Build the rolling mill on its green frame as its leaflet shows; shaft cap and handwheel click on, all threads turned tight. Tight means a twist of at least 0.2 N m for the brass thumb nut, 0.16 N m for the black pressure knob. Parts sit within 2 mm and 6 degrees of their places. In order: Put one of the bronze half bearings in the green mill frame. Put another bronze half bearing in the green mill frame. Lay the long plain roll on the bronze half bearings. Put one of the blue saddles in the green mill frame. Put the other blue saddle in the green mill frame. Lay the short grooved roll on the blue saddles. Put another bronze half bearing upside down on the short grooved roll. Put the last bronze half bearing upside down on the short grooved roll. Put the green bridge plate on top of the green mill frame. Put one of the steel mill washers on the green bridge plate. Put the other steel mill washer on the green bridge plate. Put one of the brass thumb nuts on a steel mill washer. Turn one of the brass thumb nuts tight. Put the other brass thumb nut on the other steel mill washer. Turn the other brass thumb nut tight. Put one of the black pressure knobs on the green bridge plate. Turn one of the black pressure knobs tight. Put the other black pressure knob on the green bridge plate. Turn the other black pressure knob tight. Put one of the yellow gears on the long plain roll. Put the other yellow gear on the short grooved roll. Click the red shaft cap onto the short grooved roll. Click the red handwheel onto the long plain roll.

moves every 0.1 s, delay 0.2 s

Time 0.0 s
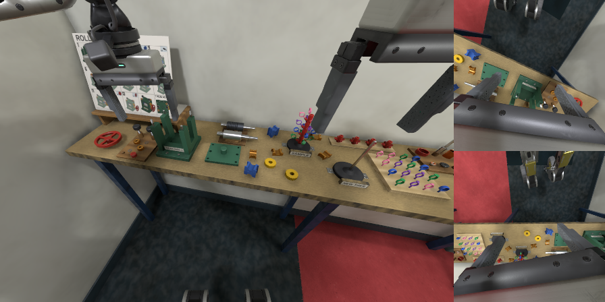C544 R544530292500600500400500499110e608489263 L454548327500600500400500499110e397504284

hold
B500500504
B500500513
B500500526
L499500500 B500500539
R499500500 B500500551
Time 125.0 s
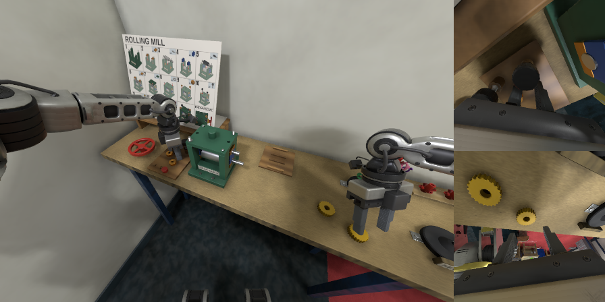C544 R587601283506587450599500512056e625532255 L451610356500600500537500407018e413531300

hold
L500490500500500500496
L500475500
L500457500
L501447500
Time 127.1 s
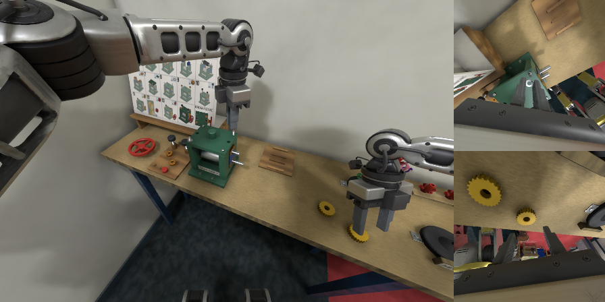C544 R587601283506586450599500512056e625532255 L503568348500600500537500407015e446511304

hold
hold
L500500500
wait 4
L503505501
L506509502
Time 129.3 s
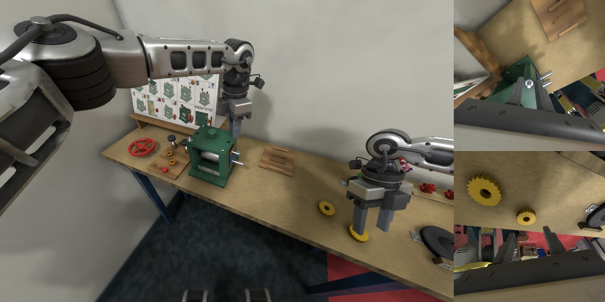C544 R587601283506586450599500512056e625532255 L504576349500600500537500407024e447515305

L500488500500499500500
L500476500500497500514
L499466500500493500500
L497463500500489500500e502479494
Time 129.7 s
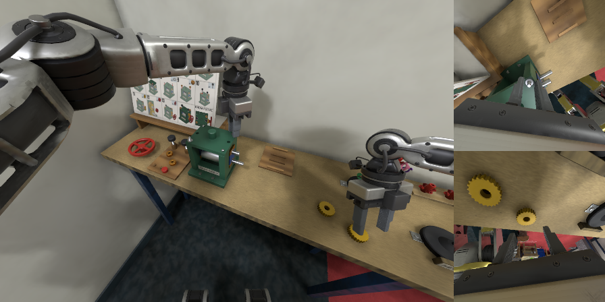C544 R587601283506586450599500512056e625532255 L504574349500600500537500407023e447514304

L488471499500486500500
L476485498500486500500
L461502499500485500500
L450513498500483500500
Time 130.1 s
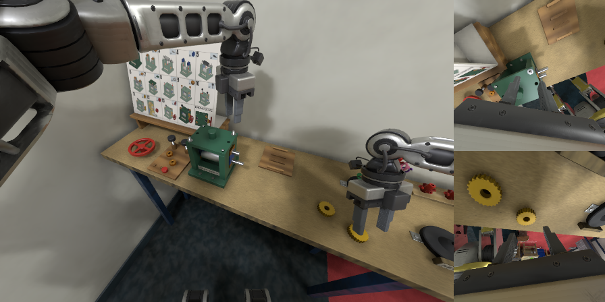C544 R587601283506586450599500512056e625532255 L502560349500600500550500414037e446506302

L443519497499482500500
L441520497499481500500
L441521497500481500500
L442522497500482500500
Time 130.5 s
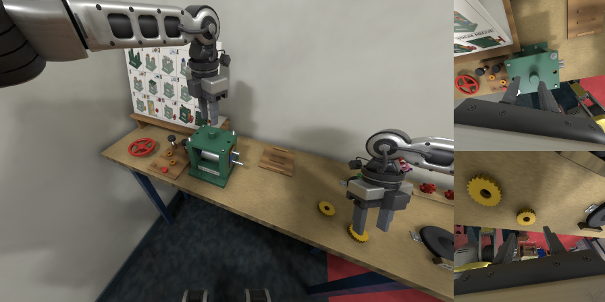C544 R587601283506586450599500512056e625532255 L483564348500600500570500428037e428506301

L446528497500483500500e463508485
L452536497500485501500
L465544498500489501500
L478549499500493500500
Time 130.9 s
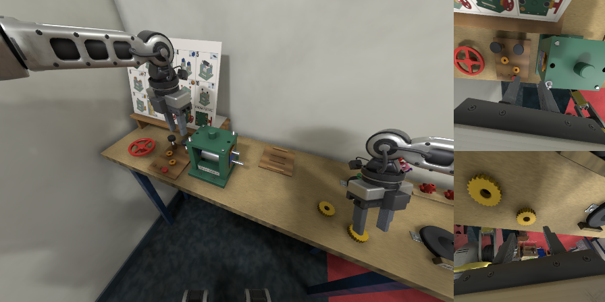C544 R588601283506586450599500512056e625532255 L458574347501600500586500450037e409509295

L490546500
L497537500
L500524500500500500500
L500514500
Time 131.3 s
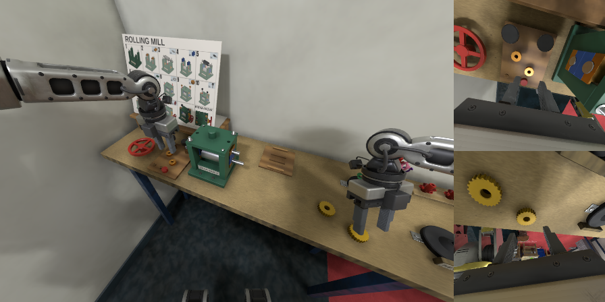C544 R587601283506586450599500512056e625532255 L447593346500600500592500460037e403517293

L500507500
hold
hold
L500500500
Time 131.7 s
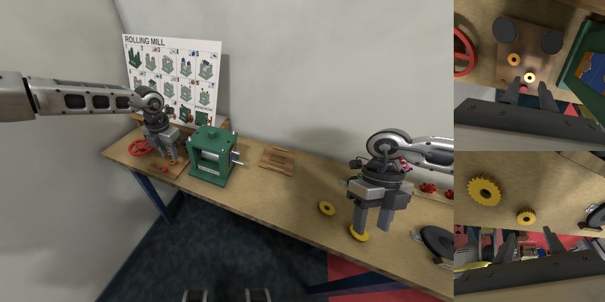C544 R587601283506586450599500512056e625532255 L447601346500600500592500460037e403521294

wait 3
L500510500
L501520500
L500521500
L500514501
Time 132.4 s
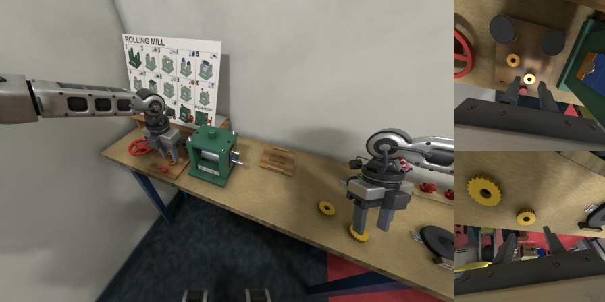C544 R587601283506586450599500512056e625532255 L447604346500600500592500460037e403522295

L500507500
L501503500500500500477
hold
hold
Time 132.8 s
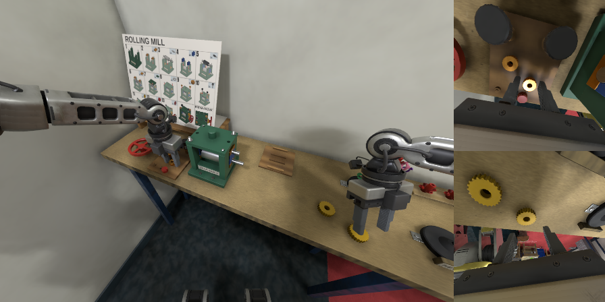C544 R587601283506586450599500512056e625532255 L447609346500600500592500460036e404525296

hold
L500498500500499500500
L500488500500494500500
L499475500500486500500e498483497
L500462500500472500500
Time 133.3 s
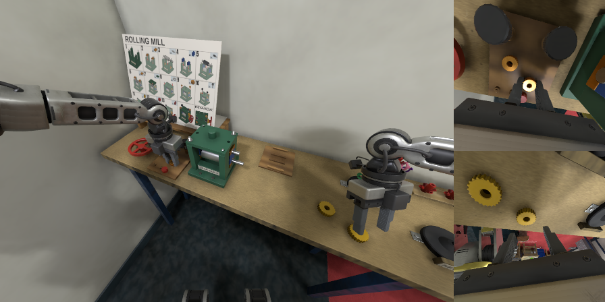C544 R587601283506586450599500512056e625532255 L448608346500600500592500461025e404525296

L501454500500460500500
L505452499499453500500
L510453498499450500500
L518457496500450500500
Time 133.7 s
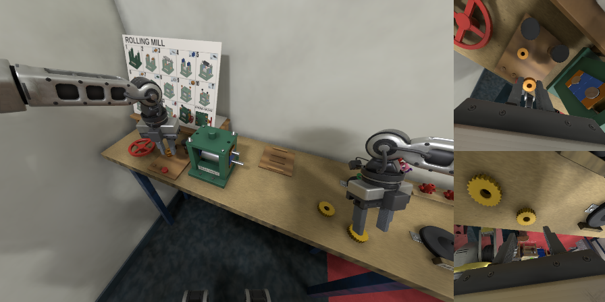C544 R587601283506586450599500512056e625532255 L448592346500600500600500506025e403517294

L526461495500450500500e517473500
L533465494499450500500e524472502
L537468493499450500500
L536473494500452500500
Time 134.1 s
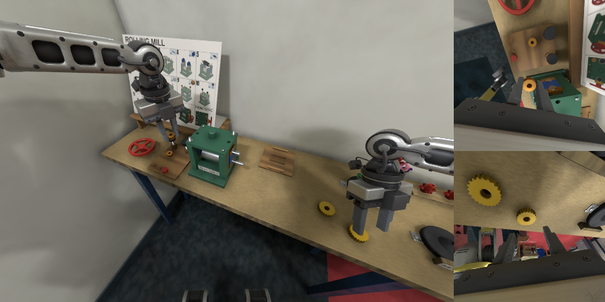C544 R587601283506586450599500512056e625532255 L457574344500600500570500572025e407506292

L531481494500455500500
L521495496500462500500
L512507498500469500500
L505510499500478500500
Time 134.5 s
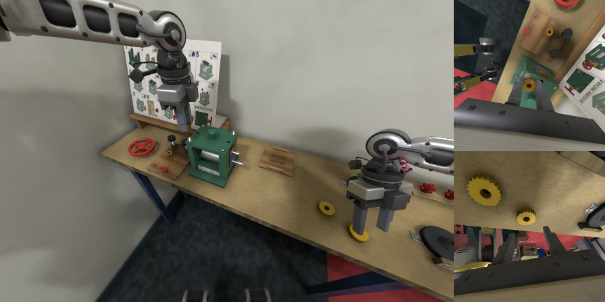C544 R587601283506586450599500512056e625532255 L471564342500600500510500600025e418496293

L502508499500487499500
L500505500500494499500
hold
L500501500
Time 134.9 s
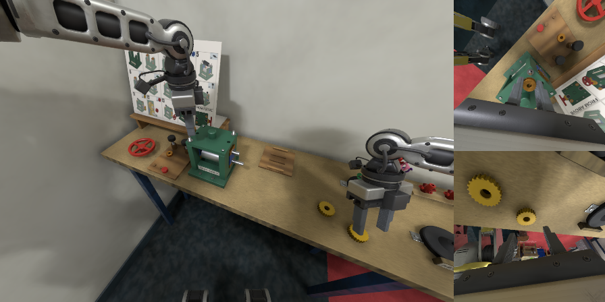C544 R587601283506586450599500512056e625532255 L473568341500600500481500598025e421495294

hold
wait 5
L495503499
L490507498
L492510499500499500500
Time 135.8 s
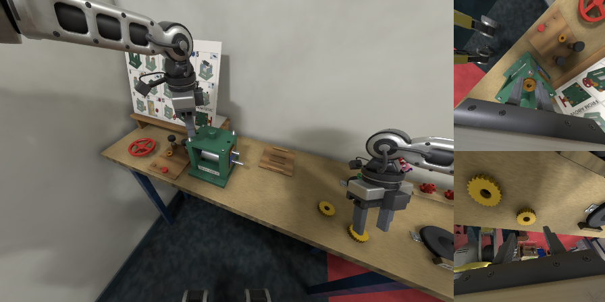C544 R587601283506586450599500512056e625532255 L473568341500600500481500598025e421496294

L497510500
L500509500
L500507500
hold
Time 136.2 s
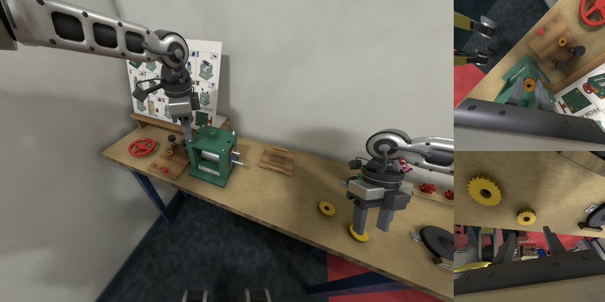C544 R588601283506586450599500512056e625532255 L470572341500600500480500598025e419497294

hold
L500501500500525500500
L499501500500550500500
L499501500500560500500
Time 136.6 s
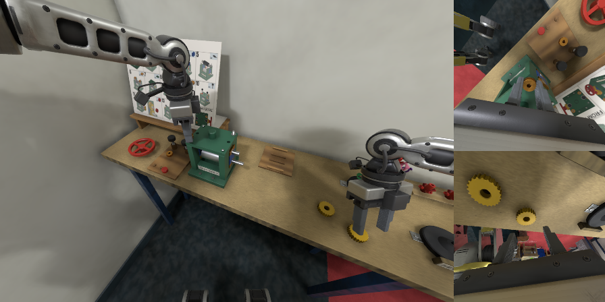C544 R587601283506586450599500512056e625532255 L470573341500600500480500598025e419498294

L499501500500561500500
L499501500500561500500e496508502
L499501500500561500500
L499501500500561500500
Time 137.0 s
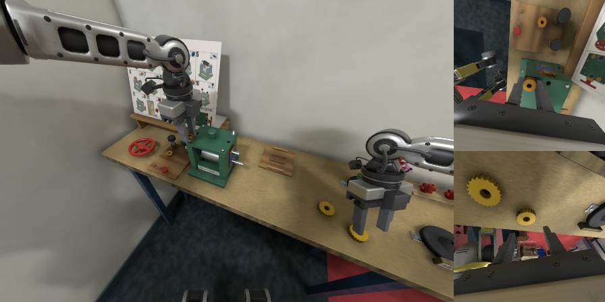C544 R587601283506586450599500512056e625532255 L470573341500600500556500583024e416502295

L499501500500561500500
L499501500500561500500
L499501500500561500500
L499501500500561500500e497507501
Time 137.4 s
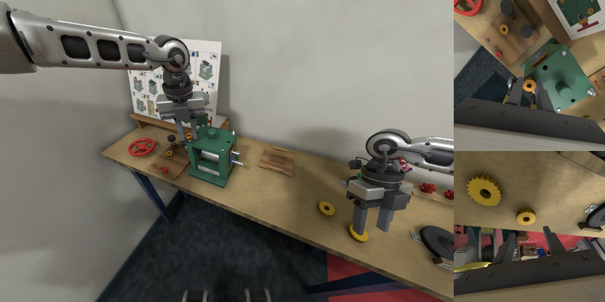C544 R587601283506586450599500512056e625532255 L470573341500600500600500508024e414506296

L499501500500561500500
L499501500500561500500
L499501500500561500500
L499501500500561500500e499505501
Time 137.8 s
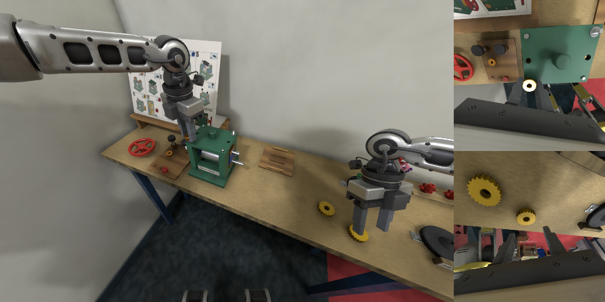C544 R587601283506586450599500512056e625532255 L470574341500600500569500428024e413509297

L499501500500561500500
L499501500500561500500
L499501500500561500500
L499501500500561500500
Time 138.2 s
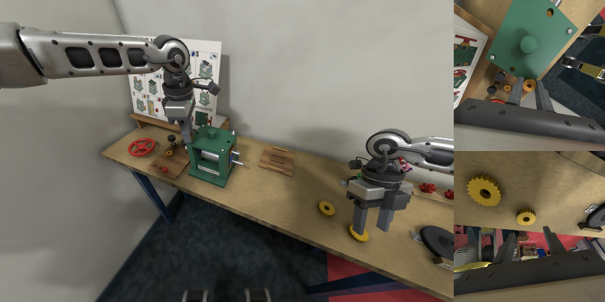C544 R587601283506586450599500512056e625532255 L470573341500600500487500401024e412512298

L499501500500561500500e499505501
L499501500500561500500
L499501500500561500500
R500500500 L499501500500561500500
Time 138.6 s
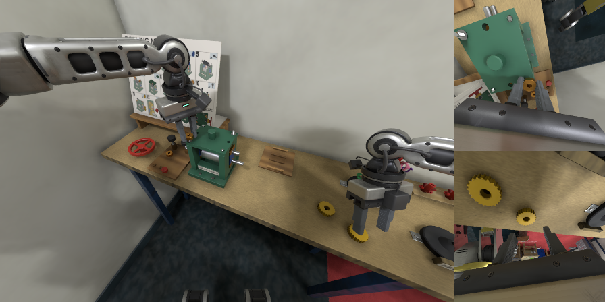C544 R587601283506586450599500512056e625532255 L470574341500600500415500448024e412515298

L499501500500557500510e499502500
L499501500500536500509
L500500500500514500500
hold
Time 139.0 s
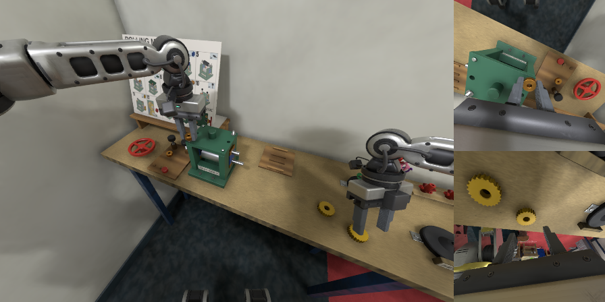C544 R587601283506586450599500512056e625532255 L470574341500600500405500532034e411517298

L501499500500496500500
L500499500500475500500
L500500500500453500500
L500500500500442500500
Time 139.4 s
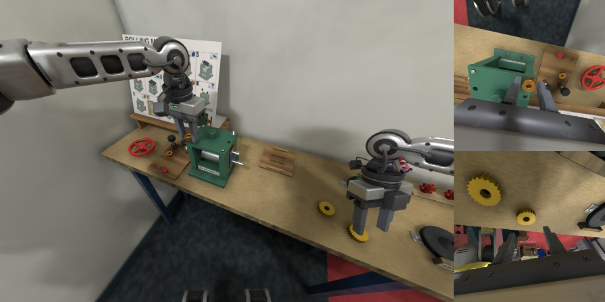C544 R588601283506586450599500512056e625532255 L470574341500600500409500542033e411517298

L500500500500440500500
L500500500500440500500e500493498
L501500500500440500500
L501500500500440500500
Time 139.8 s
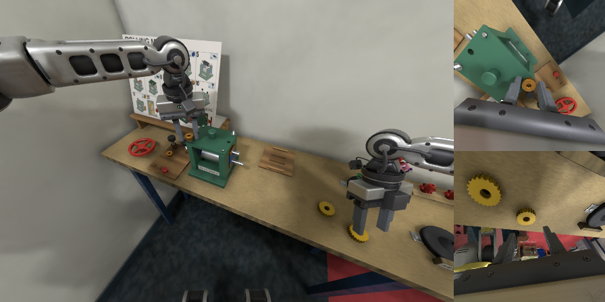C544 R588601283506586450599500512056e625532255 L470574341500600500406500467034e412516298

L500500500500440500500
L500500500500440500500e501492498
L500500500500440500500
L500500500500440500500
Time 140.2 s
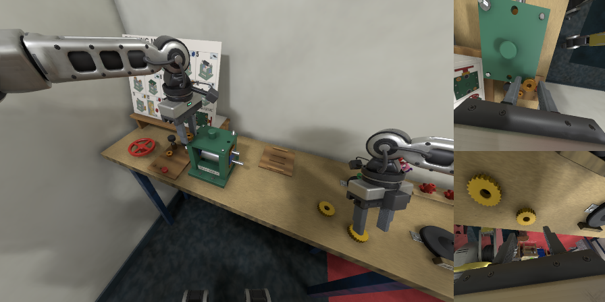C544 R588601283506586450599500512056e625532255 L470574341500600500465500406034e412514298

L500500500501440500500
L500500500500440500500e502491498
L500500500500439500500
L500500500500439500500
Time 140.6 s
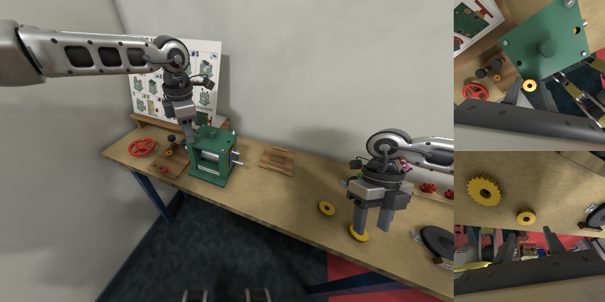C544 R588601283506586450599500512056e625532255 L470574341500600500550500413034e413511297

L500500500500440500500
L500500500500440500500
L500500500500440500500e504489498
L500500500500440500500
